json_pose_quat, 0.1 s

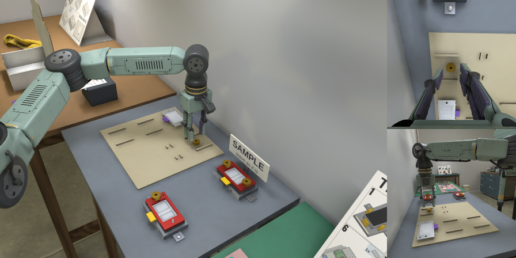R 777 -73 57, 0 0 -100, -97 25 0, 37. Base. Camera 165 -621 673, 59 54 -59, 68 -73 1
{"arm": {"position": [0.777, -0.073, 0.057], "rotation": [0.003, 0.612, -0.791, 0.001], "gripper": 0.037}, "base": [0.000, 0.000, 0.000]}

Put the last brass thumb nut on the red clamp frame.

{"arm": {"position": [0.777, -0.073, 0.054], "rotation": [0.000, 0.610, -0.793, 0.003]}}
